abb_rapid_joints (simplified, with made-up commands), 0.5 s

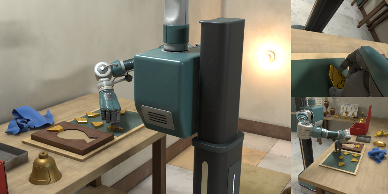R joints 87 47 -101 98 -57 83 78, 421 -128 28, 0 0 -100, -84 54 0, 19, tips 15 23 124, 15 70 125, 6 44 71, -10 40 63, -21 40 57. Torso joints 573. Base. Camera -559 895 571, 60 -75 -29, -78 -63 -1
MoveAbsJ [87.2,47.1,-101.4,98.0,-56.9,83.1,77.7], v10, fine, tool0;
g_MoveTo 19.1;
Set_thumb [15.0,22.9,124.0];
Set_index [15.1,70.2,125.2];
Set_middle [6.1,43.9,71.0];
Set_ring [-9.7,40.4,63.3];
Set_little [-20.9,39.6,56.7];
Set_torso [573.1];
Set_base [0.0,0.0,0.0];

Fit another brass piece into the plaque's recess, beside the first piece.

MoveAbsJ [88.1,46.6,-100.9,98.0,-56.3,84.9,77.0], v20, fine, tool0;
g_MoveTo 4.1;
Set_thumb [16.0,34.3,122.1];
Set_index [16.2,59.3,122.8];
Set_middle [6.1,43.9,65.7];
Set_ring [-9.6,40.9,58.0];
Set_little [-20.9,40.2,53.4];
